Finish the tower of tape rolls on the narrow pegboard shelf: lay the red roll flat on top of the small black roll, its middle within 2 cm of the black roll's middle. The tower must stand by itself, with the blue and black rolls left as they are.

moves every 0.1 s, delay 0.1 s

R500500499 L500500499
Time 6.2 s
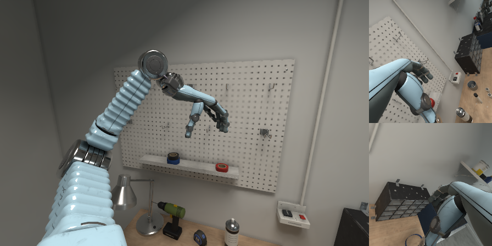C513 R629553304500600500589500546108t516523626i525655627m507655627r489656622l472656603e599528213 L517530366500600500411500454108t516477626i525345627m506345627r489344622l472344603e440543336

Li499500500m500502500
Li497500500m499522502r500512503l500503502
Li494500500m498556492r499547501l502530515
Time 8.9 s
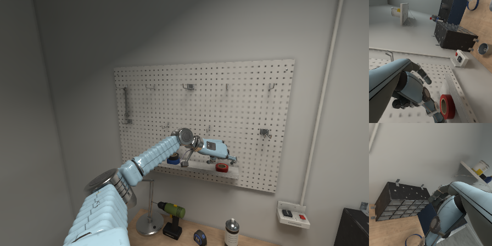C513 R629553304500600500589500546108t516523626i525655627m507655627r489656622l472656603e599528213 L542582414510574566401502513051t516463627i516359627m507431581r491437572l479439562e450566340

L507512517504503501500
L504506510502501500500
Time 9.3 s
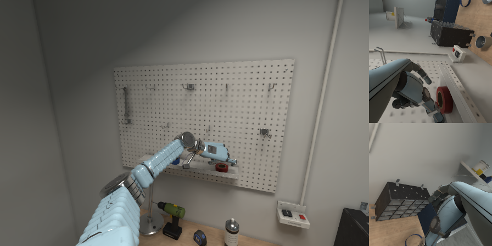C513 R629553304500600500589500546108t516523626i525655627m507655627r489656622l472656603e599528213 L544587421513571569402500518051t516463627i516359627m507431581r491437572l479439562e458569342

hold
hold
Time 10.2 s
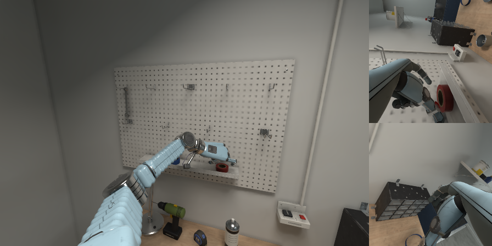C513 R629553304500600500589500546108t516523626i525655627m507655627r489656622l472656603e600528213 L545587423513571570402500518048t516462627i516362628m507431581r491437572l479439562e460570343

L504515507t500490501i501513500m500500497r500500497l501500498
L501513503t499500500i500496499m500500501r500500501l501500502
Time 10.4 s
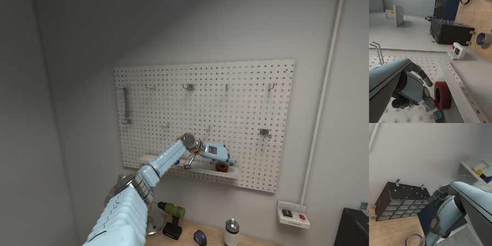C513 R629553304500600500589500546108t516523626i525655627m507655627r489656622l472656603e599528213 L546590425513571569402500518042t517458628i516368628m507431580r491437571l479439561e463570343

R499499499 L500508500
Lm500500502
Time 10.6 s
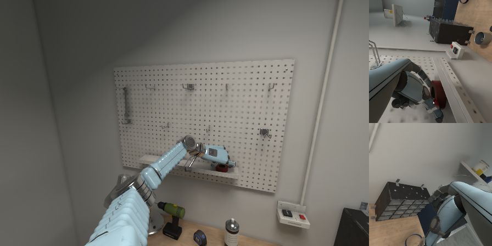C513 R629553304500600500589500546108t516523626i525655627m507655627r489656622l472656603e599528213 L546592426513571570402500518040t516456628i517369628m507431580r491438571l480439562e465572343

L500501499
Lt500501500
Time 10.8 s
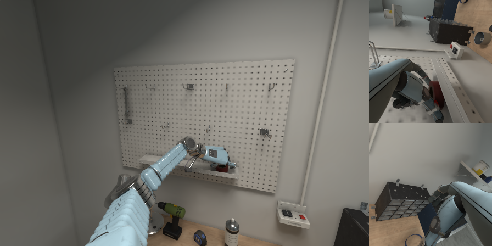C513 R628553304500600500589500546108t516523626i525655627m507655627r489656622l472656603e599528213 L546593426513571570402500518044t516458628i516364628m507431581r491437572l480439563e465572343

Lt500495500i500506500
Lt500489500i500512500
Lt500489500i500511500
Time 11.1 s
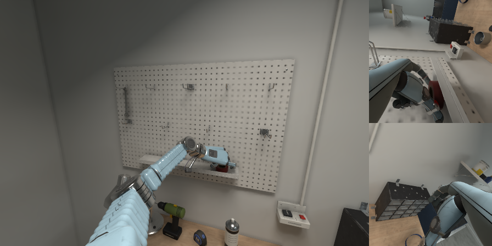C513 R628553304500600500589500546108t516523626i525655627m507655627r489656622l472656603e599528213 L546593426513571570402500518043t516457628i516366628m507431581r491437572l480439563e465572343

Lt500499500i500501500
Lt500496500i501509500m500501497r500500497l500500498
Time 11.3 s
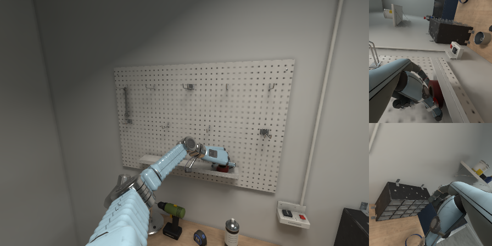C513 R628553304500600500589500546108t516523626i525655627m507655627r489656622l472656603e599528213 L546593426513571570402500518033t516451628i516372627m507430582r491437572l480439563e465572343

Lt501488500i502520499m500501496r500501496l501500497
Lt500482500i502525498l501500496
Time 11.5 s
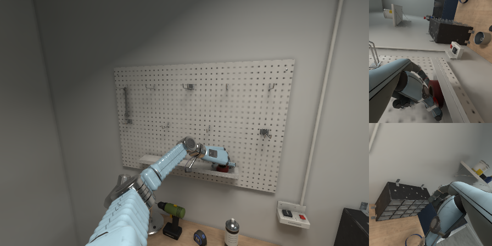C513 R628553304500600500589500546108t516523626i525655627m507655627r489656622l472656603e599528213 L546593426513571570402500518033t516451628i516372628m507430581r491437571l480439562e465572343

Lm501501496r500500496l501500496
Lt501480499i502525497m501501496r500500496l501500497
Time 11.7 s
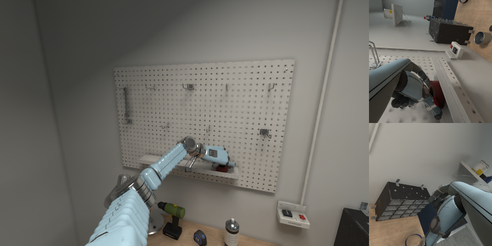C513 R628553304500600500589500546108t516523626i525655627m507655627r489656622l472656603e599528213 L546593426513571570402500518030t516449628i517375628m506430580r491438569l480439560e465572343

Lt501481499i502524497r499500496l500500497
L500501500t501482499i502523497m500501496r499500496l500500497
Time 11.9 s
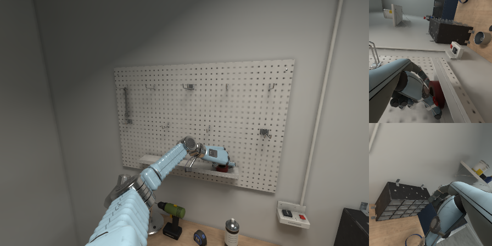C513 R628553304500600500589500546108t516523626i525655627m507655627r489656622l472656603e599528213 L546593426513571570402500518029t516448628i516375628m507430579r491438566l480439557e465572343

L499500500t501484499i502522497r499500496l500500497
L498494500i502521498r500500496l500500497
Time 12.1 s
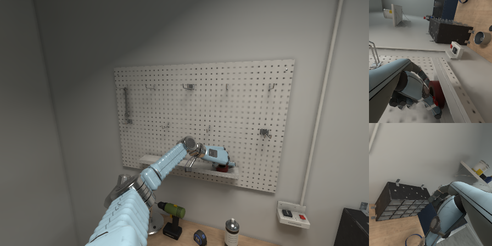C513 R628553304500600500589500546108t516523626i525655627m507655627r489656622l472656603e599528213 L546593426512571570402500518029t516448628i516375628m507430579r491439564l479439555e465572343

L494487500t501485500m501501496r500499497l500499497
L482482502500499500500i502520498
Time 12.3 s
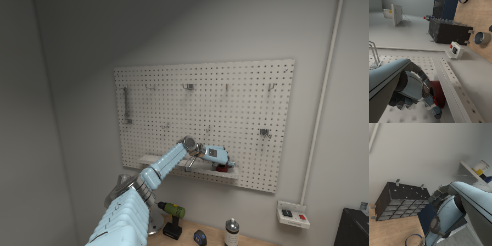C513 R628553304500600500589500546108t516523626i525655627m507655627r489656622l472656603e599528213 L546592426512571570402500518029t516448628i516375628m506430578r491439562l479439553e464572343

L469482504500497500500t500486500i501519498m501501496r499498498l500499498
L459482507500494500500i502520498
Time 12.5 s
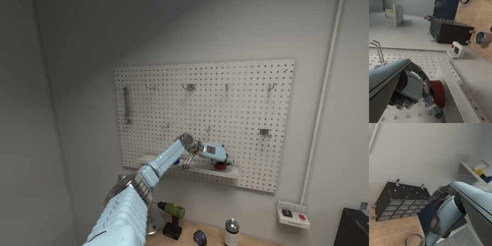C513 R628553304500600500589500546108t516523626i525655627m507655627r489656622l472656603e599528213 L542588426512571570401500517029t517448628i516375628m507430578r491438560l478438552e462570343

L454484509500492500500t500484499i502522498m500501496r499498499
L452486511500491500500r500498499e472489491
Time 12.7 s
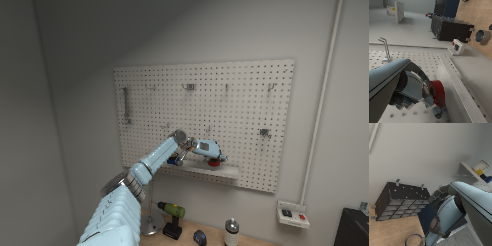C513 R628553304500600500589500546108t516523626i525655627m507655627r489656622l472656603e599528213 L534584428509571570401500513029t517448628i516375628m507430577r490437559l478437551e457568342

L452488511500490500500e474489492
L452489512500490500500m501501496
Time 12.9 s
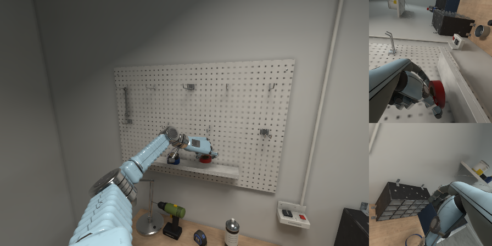C513 R628553304500600500589500546108t516523626i525655627m507655627r489656622l472656603e599528213 L523582430505571571400500507028t517448628i516375628m507431576r490436558l478437551e451565340

L452491512500490500500
L451493512500490501500
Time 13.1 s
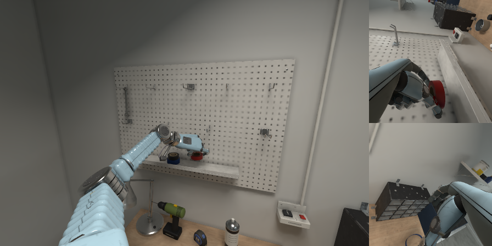C513 R629553304500600500589500546108t516523626i525655627m507655627r489656622l472656603e599528213 L512579433500571571400501499028t517448628i516375628m507431576r491436558l478437551e446564339

L451495513500490501500
L457497512500491500500t499485499i502521498m500501496
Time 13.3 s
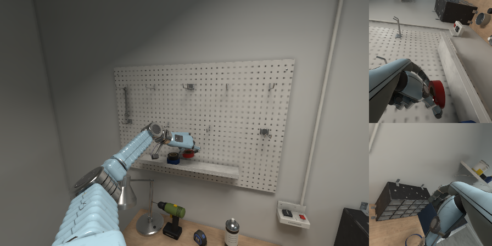C513 R629553304500600500589500546108t516523626i525655627m507655627r489656622l472656603e599528213 L502578436495571570400500492028t517448628i516375628m507431575r491436558l478437551e442563337

L464499510500492500500
L474500507500494501500
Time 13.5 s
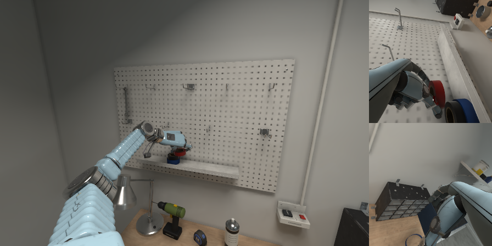C513 R629553304500600500589500546108t516523626i525655627m507655627r489656622l472656603e599528213 L492577438490571570401501486029t517448628i516375628m507431575r491436558l478437551e440562336

L483500504500496501500t500486500i502520498m501501496
L491500502
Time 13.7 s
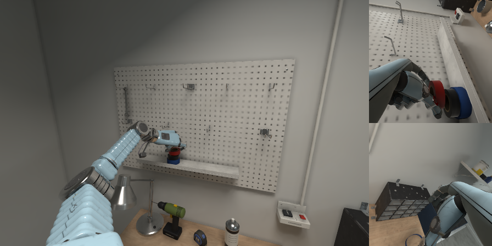C513 R629553304500600500589500546108t516523626i525655627m507655627r489656622l472656603e599528213 L486577440487571569402500481029t516448628i516375628m506431574r491436558l478437551e439562335

Li501519499
Li501519498m501500496
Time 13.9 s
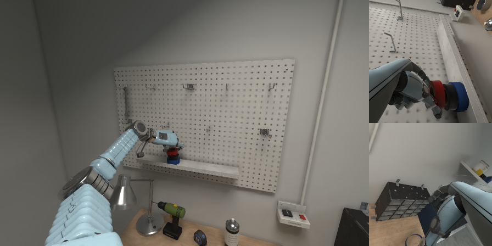C513 R629553304500600500589500546108t516523626i525655627m507655627r489656622l472656603e599528213 L483577441486571569402500480029t517448628i517375628m507431573r491436558l478437551e439562335

Lt499486499i502520498
L501500500
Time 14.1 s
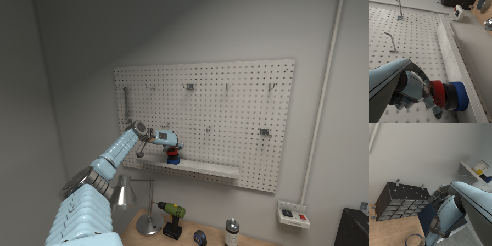C513 R629553304500600500589500546108t516523626i525655627m507655627r489656622l472656603e599528213 L483577441486571569402500480029t517448628i516375628m507431572r491436558l478437551e439562335

L502500504
L502501508m500500496
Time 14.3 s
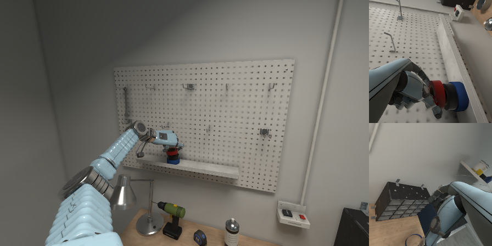C513 R629553304500600500589500546108t516523626i525655627m507655627r489656622l472656603e599528213 L483577441486571569402500480029t517448628i517375628m507430571r491436558l478437551e439562335

L503504509
L503506508t499487500i501519498
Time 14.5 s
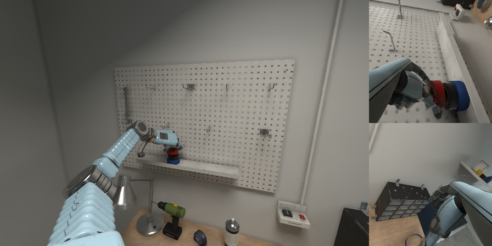C513 R629553304500600500589500546108t516523626i525655627m507655627r489656622l472656603e599528213 L484577443486571569402500480029t517448628i517375628m507430571r491436558l478437551e441561337

L501507505
L500507501
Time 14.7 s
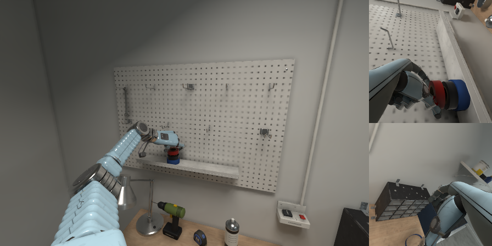C513 R628553304500600500589500546108t516523626i525655627m507655627r489656622l472656603e599528213 L484579445486571569402500480029t516448628i517375628m507430569r491436558l478437551e444561338

L500506499
L500503499
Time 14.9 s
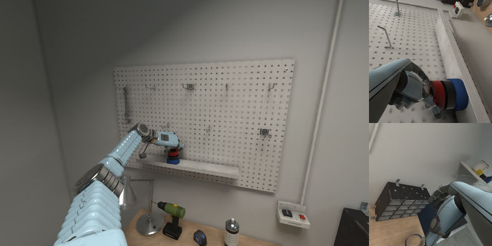C513 R628553304500600500589500546108t516523626i525655627m507655627r489656622l472656603e599528213 L484581445486571569402500480029t516448628i516375628m507430569r491436558l478437551e444561338

hold
hold
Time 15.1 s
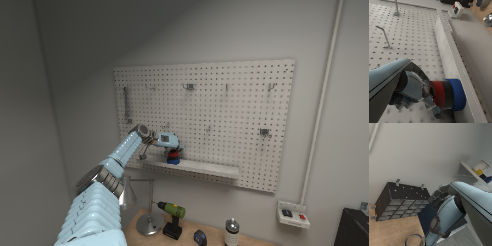C513 R628553304500600500589500546108t516523626i525655627m507655627r489656622l472656603e599528213 L485581445486571569402500480029t516448628i516375628m507430569r491436558l478437551e444562338

Lt500490500i502514499
Lt500497500i501505500m500500499
Lt500501500i500499500m500500499
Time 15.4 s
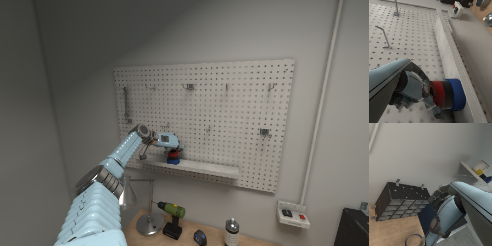C513 R628553304500600500589500546108t516523626i525655627m507655627r489656622l472656603e599528213 L485581445486571569402500480029t516448628i516375628m507430569r491436558l478437551e444562338

Lt500503500i499497500m500500499
Lt500505500i500496500m501500500
Lt500513499i500488500m500500503r500499504l501502504
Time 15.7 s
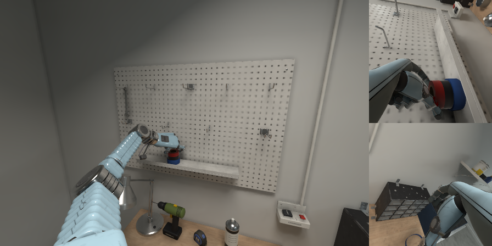C513 R628553304500600500589500546108t516523626i525655627m507655627r489656622l472656603e599528213 L485581445486571569402500480032t516450628i516372628m507430569r491436558l478437551e444562338

Lm500502507r500501505l502503506
L500500500t499506500i500494500m500500506r500501509l501501505
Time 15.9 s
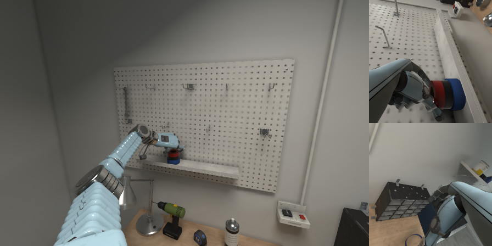C513 R628553304500600500589500546108t516523626i525655627m507655627r489656622l472656603e599528213 L485581445486571569402500480040t517455628i516367628m507430570r491436559l478438552e444562338

L500499499m500500507r500501507l501500503
L501495494t500499500m500500506r499499505l501500502
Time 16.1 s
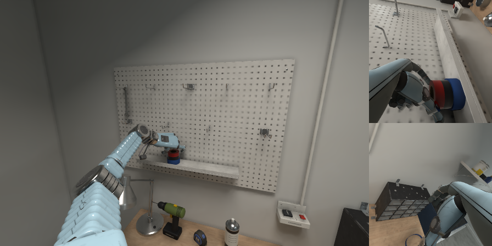C513 R628553304500600500589500546108t516523626i525655627m507655627r489656622l472656603e599528213 L485582446486571569402500480049t516462627i516361628m507431575r491437564l479440556e444562338

L500490487r500500503l501500502e484498491
L498485479r500500503l501500502e476497486
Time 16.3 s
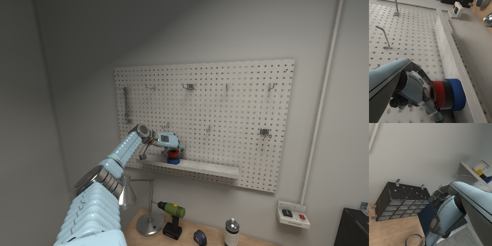C513 R628553304500600500589500546108t516523626i525655627m507655627r489656622l472656603e599528213 L485581445486571569402500480049t516461628i516361628m507431579r491437568l479439558e443562337

L495482471m500500501l500500502
L490481463r500500502l500500502
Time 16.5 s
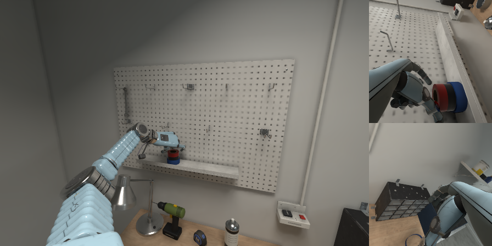C513 R629553304500600500589500546108t516523626i525655627m507655627r489656622l472656603e599528213 L484578441485571569402500479048t516461627i516361628m507431581r491437570l479440559e438562334

L484481458l501500502
L481485459500500500500l501500502
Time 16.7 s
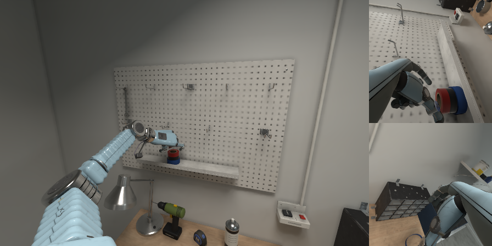C513 R629553304500600500589500546108t516523626i525655627m507655627r489656622l472656603e599528213 L482574433485571569402500479048t516461627i516361628m507431581r491437571l479440560e431562330

L482488464
L485492472
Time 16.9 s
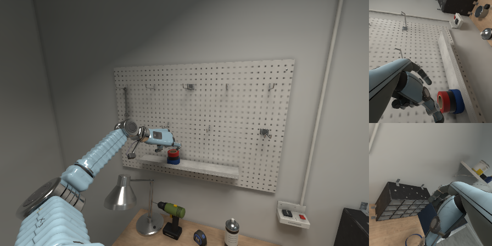C513 R629553304500600500589500546108t516523626i525655627m507655627r489656622l472656603e599528213 L478570424485570570402500479048t516461627i516361628m507431581r491437572l480440562e424564324

L489495480
L494498489
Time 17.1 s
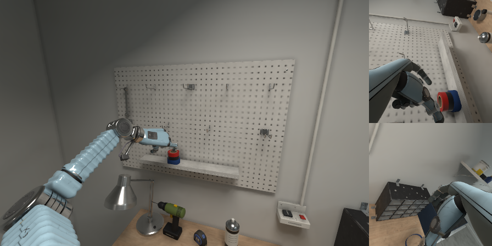C513 R628553304500600500589500546108t516523626i525655627m507655627r489656622l472656603e599528213 L475568418485570570402500479048t516461627i516361628m507431581r491437572l479440562e420566319

hold
hold
